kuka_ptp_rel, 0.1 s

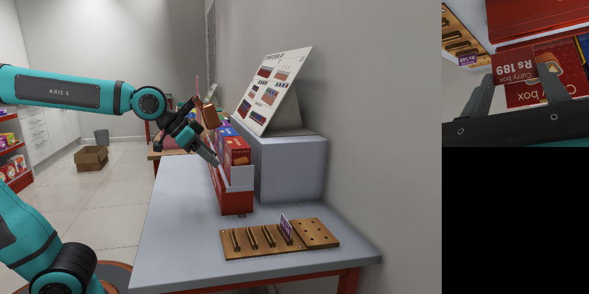R joints -15 -31 130 -3 36 4, 489 105 166, 68 15 -71, -21 98 0, 59. Camera 563 -544 399, -8 95 -29, 100 7 -2

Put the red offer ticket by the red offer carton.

PTP_REL {A1 -1.12, A2 0.67, A3 0.26, A4 -1.64, A5 -0.74, A6 2.25}
GRIP(53.2)
